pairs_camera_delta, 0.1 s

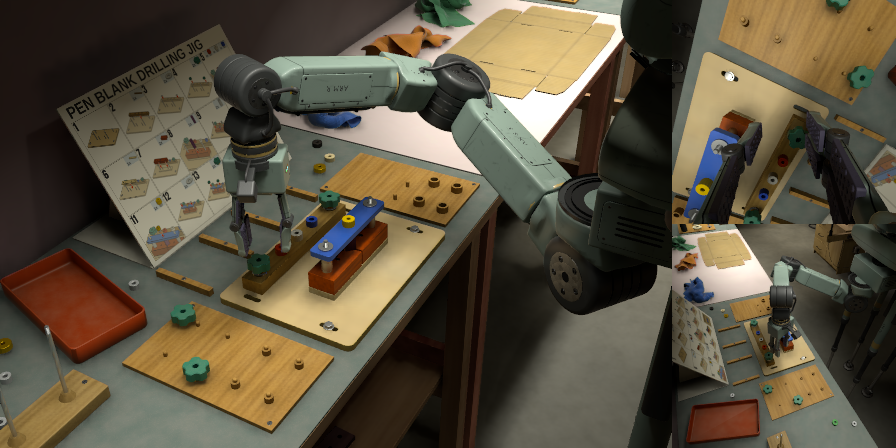R -105 22 1204, 4 83 56, -99 -2 11, 48. Base. Camera 1668, -3 -83 -56

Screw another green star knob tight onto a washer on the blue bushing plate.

position x=-48 y=+20 z=-4 rotation rx=-0.8 ry=-20.6 rz=-13.4 | base forward=+0 left=+0 turn_left=+0.0
